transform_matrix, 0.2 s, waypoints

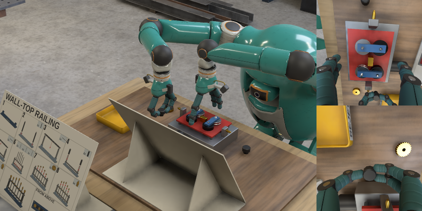R 522 -153 55, 0 1 -100, -98 -17 0, 19, tips 0 -20 129, 12 16 130, -12 16 130. L 460 5 114, 0 2 -100, 99 15 0, 126, tips 0 76 145, 12 -74 147, -12 -74 147. Base. Camera 1591 1067 1082, -56 -65 -52, -76 65 1
right matrix: 0.173 -0.985 -0.001 0.522 -0.985 -0.173 0.008 -0.153 -0.008 -0.001 -1.000 0.055; gripper: 0.019; thumb: 0.000 -0.020 0.129; index: 0.012 0.016 0.130; middle: -0.012 0.016 0.130
left matrix: -0.154 0.988 0.001 0.460 0.988 0.154 0.020 0.005 0.019 0.004 -1.000 0.114; gripper: 0.126; thumb: 0.000 0.076 0.145; index: 0.012 -0.074 0.147; middle: -0.012 -0.074 0.147
base: 0.000 0.000 0.000

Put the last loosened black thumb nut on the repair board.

right matrix: 0.145 -0.989 -0.002 0.522 -0.989 -0.145 0.008 -0.153 -0.008 0.001 -1.000 0.029; gripper: 0.004; thumb: 0.000 -0.012 0.125; index: 0.012 0.010 0.127; middle: -0.012 0.011 0.128
left matrix: -0.154 0.988 0.005 0.461 0.988 0.154 0.014 0.004 0.014 0.007 -1.000 0.088; thumb: 0.000 0.076 0.146; middle: -0.012 -0.073 0.147
